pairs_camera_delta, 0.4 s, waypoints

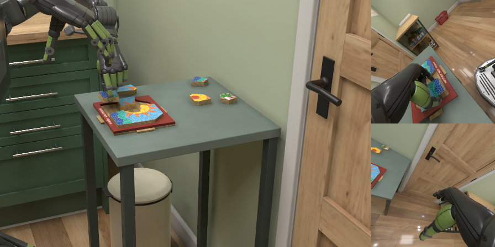R -211 -128 1084, -2 91 41, 99 -3 10, 96, tips 15 -12 123, 21 106 124, 4 106 125, -13 107 122, -28 104 102. L -222 -86 1590, -2 91 41, -32 -39 86, 28, tips 16 -16 124, 15 -75 125, 7 -44 67, -10 -42 60, -22 -41 54. Base. Camera 635, 2 -91 -41

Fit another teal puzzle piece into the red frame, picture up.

R: position x=+0 y=+0 z=+0 | L: position x=+0 y=+8 z=+4 rotation rx=-0.1 ry=+1.8 rz=-1.2 grip=-15 thumb thumb_x=-1 thumb_y=-5 thumb_z=-1 index index_x=+1 index_y=+6 index_z=-1 middle middle_x=+0 middle_y=+0 middle_z=+0 ring ring_x=+0 ring_y=+0 ring_z=+0 little little_x=+0 little_y=+0 little_z=+0
